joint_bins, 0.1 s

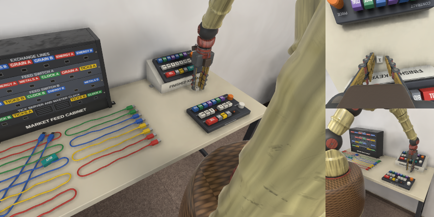R joints 14 38 32 71 1 39 159, 673 -152 33, 0 1 -100, -13 99 1, 35. Torso joints 303. Base. Camera -57 274 570, 72 -24 -65, -29 -96 3

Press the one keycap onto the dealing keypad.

128 126 127 129 128 130 109 68 128 128 128 128
